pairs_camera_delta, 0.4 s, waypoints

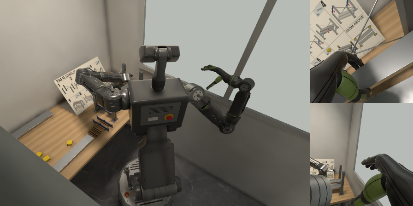R 298 -145 1083, -77 25 58, -20 -97 15, 96, tips 15 -12 123, 21 106 124, 4 106 125, -13 107 122, -28 104 102. L -313 -81 1489, -10 73 67, 85 41 -33, 52, tips 15 -14 124, 24 -81 125, 6 -81 125, -10 -43 56, -22 -42 51. Base. Camera 1863, 8 -72 -69

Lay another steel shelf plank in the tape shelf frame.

R: position x=+0 y=+0 z=+0 rotation rx=+0.1 ry=+0.0 rz=+0.0 thumb thumb_x=+0 thumb_y=+0 thumb_z=+0 index index_x=+0 index_y=+0 index_z=+0 | L: position x=-1 y=+8 z=+6 grip=-15 thumb thumb_x=+2 thumb_y=-32 thumb_z=-7 index index_x=-1 index_y=+13 index_z=-2 middle middle_x=+0 middle_y=+15 middle_z=-4 ring ring_x=+0 ring_y=+0 ring_z=+0 little little_x=+0 little_y=+0 little_z=+0
